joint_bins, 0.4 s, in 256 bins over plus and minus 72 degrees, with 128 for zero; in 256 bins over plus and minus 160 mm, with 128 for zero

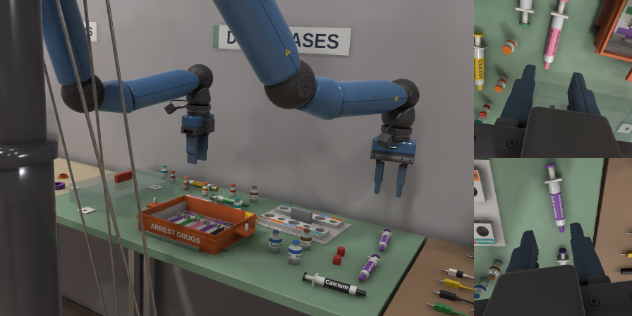R joints 22 30 62 0 -92 -36, 573 -416 137, -1 0 -100, 24 -97 0, 38. L joints -17 8 95 0 -102 -66, 469 99 137, 0 0 -100, -99 -14 0, 38. Torso joints 817. Base. Camera -490 -747 449, 78 58 -23, 60 -80 5

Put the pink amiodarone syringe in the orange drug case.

130 130 124 128 130 126 103 126 129 126 127 128 127 104 128 128 128 128
